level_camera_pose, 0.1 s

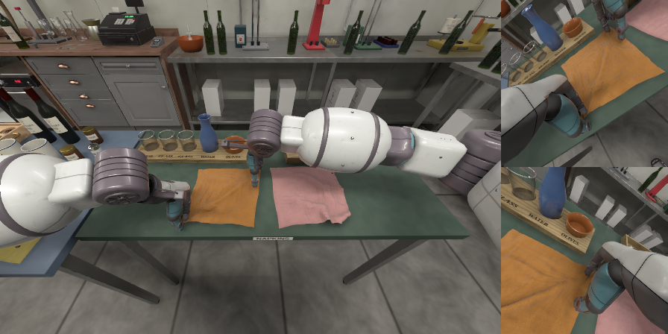R 16 486 433, -2 98 -17, 5 17 98, 37, tips 21 18 153, 21 97 155, 9 54 92. L -202 488 256, -1 96 -29, -6 -29 -95, 5, tips 21 -41 154, 23 -77 155, 8 -54 93. Base. Head 0 46. Camera 1334, 0 72 70, 100 0 0
R504622358498598483505517598037t500500500i500500500m500500500 L450622314499596471494471405005t500500500i500500500m500500500 B500500500 E500500

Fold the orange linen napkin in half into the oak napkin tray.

R504622358498598482505518598038t500501500i499503500 L449623313499595470494470405005i500500501
